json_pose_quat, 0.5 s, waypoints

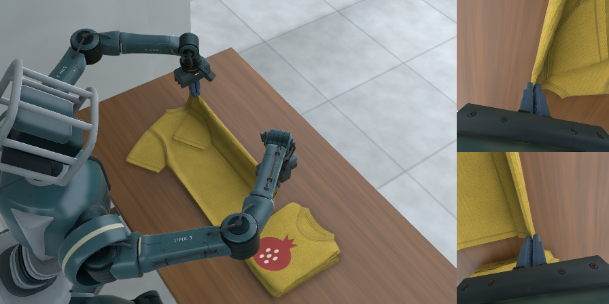R 586 -193 876, 8 1 -100, 100 0 8, 3. L 592 254 875, 9 0 -100, -100 -1 -9, 3. Base. Camera -72 -831 2132, 38 50 -78, 83 -56 4
{"right": {"position": [0.586, -0.193, 0.876], "rotation": [0.028, 0.707, 0.706, 0.032], "gripper": 0.003}, "left": {"position": [0.592, 0.254, 0.875], "rotation": [0.033, -0.708, 0.705, -0.034], "gripper": 0.003}, "base": [0.000, 0.000, 0.000]}

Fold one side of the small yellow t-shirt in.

{"right": {"position": [0.619, -0.192, 0.840], "rotation": [0.007, 0.708, 0.707, 0.013], "gripper": 0.001}, "left": {"position": [0.624, 0.254, 0.839], "rotation": [0.012, -0.709, 0.705, -0.012], "gripper": 0.001}}
